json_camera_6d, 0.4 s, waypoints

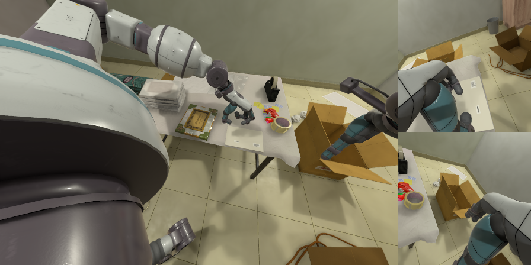R 419 34 387, 0 61 79, 88 -37 29, 119, tips 21 -14 152, 30 130 154, 6 130 155. L 177 -41 642, -4 75 66, -100 -4 -1, 27, tips 24 -26 133, 25 -91 135, 8 -55 93. Camera 609, 0 -61 -79
{"right": {"position": [0.419, 0.034, 0.387], "rotation": [-0.472, -0.697, 0.540, 0.881, -0.374, 0.288], "gripper": 0.119, "thumb": [0.021, -0.014, 0.152], "index": [0.030, 0.130, 0.154], "middle": [0.006, 0.130, 0.155]}, "left": {"position": [0.177, -0.041, 0.642], "rotation": [-0.023, 0.661, -0.750, -0.999, -0.043, -0.007], "gripper": 0.027, "thumb": [0.024, -0.026, 0.133], "index": [0.025, -0.091, 0.135], "middle": [0.008, -0.055, 0.093]}}

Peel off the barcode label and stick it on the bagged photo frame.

{"right": {"position": [0.419, 0.035, 0.387], "rotation": [-0.472, -0.697, 0.539, 0.882, -0.373, 0.289], "gripper": 0.119, "thumb": [0.021, -0.014, 0.152], "index": [0.030, 0.130, 0.154], "middle": [0.006, 0.130, 0.155]}, "left": {"position": [0.289, 0.049, 0.691], "rotation": [-0.218, 0.572, -0.791, -0.973, -0.187, 0.133], "gripper": 0.027, "thumb": [0.024, -0.025, 0.133], "index": [0.024, -0.091, 0.135], "middle": [0.009, -0.055, 0.093]}}
